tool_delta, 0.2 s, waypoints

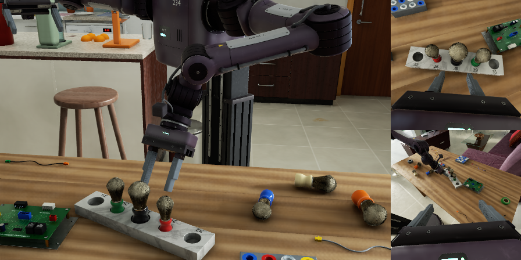R -428 137 1099, 44 62 -65, -82 -2 -58, 110. L -81 422 757, -28 84 -47, -86 0 51, 52. Base. Camera 504, 0 37 93, 100 -1 0

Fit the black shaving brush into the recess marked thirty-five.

R500500500500500500500 L507500513 B500500500
